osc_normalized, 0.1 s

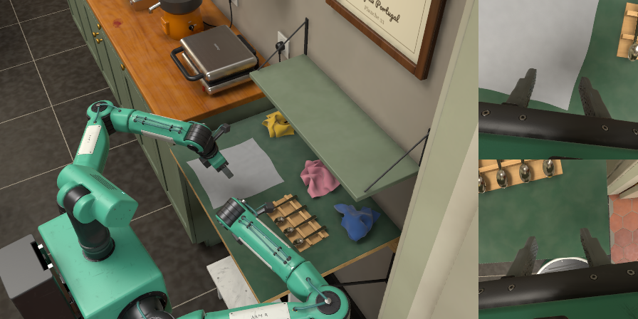R 487 -69 140, 39 -3 -92, -6 -100 1, 60. L 573 261 124, 38 -3 -92, -7 -100 1, 60. Base. Camera -40 -861 1504, 36 59 -72, 83 -56 -5

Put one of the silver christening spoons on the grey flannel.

[0.045, 0.010, -0.023, -0.006, -0.069, -0.018, -0.09, 0.053, -0.091, -0.009, -0.007, -0.066, 0.001, -0.09, 0.000, 0.000, 0.000]
